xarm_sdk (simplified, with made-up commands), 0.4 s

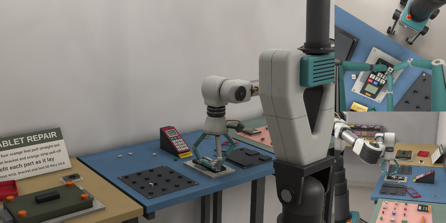R 401 -78 -2, 0 0 -100, 7 100 0, 19, tips 0 -15 167, 14 8 168, -14 8 168. Base. Camera -651 942 608, 76 -59 -26, -62 -79 -1
arm.set_servo_cartesian([400.7, -78.2, -1.6, 180.0, -0.2, 176.1])
arm.set_gripper_position(90)
arm.move_thumb(0.0, -15.4, 167.0)
arm.move_index(13.8, 7.8, 167.7)
arm.move_middle(-13.9, 7.5, 167.9)
base.move(0.0, 0.0, 0.0)

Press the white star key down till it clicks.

arm.set_servo_cartesian([401.3, -77.7, 3.0, 179.9, -0.1, 176.1])
arm.set_gripper_position(25)
arm.move_thumb(0.0, -8.4, 167.9)
arm.move_index(7.4, 3.9, 167.7)
arm.move_middle(-6.4, 3.7, 167.9)
